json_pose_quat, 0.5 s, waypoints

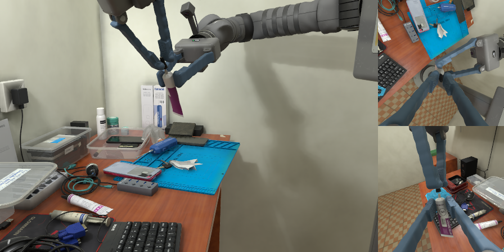R 592 -25 300, 52 77 -37, 82 -57 -2, 21. L 612 3 338, -38 -45 -81, -75 -35 55, 9. Camera 642 593 359, -14 -96 -25, -99 14 0
{"right": {"position": [0.592, -0.025, 0.300], "rotation": [0.269, -0.737, -0.380, -0.490], "gripper": 0.021}, "left": {"position": [0.612, 0.003, 0.338], "rotation": [0.304, 0.821, -0.480, -0.056], "gripper": 0.009}}

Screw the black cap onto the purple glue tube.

{"right": {"gripper": 0.017}, "left": {"position": [0.608, -0.003, 0.328], "gripper": 0.007}}
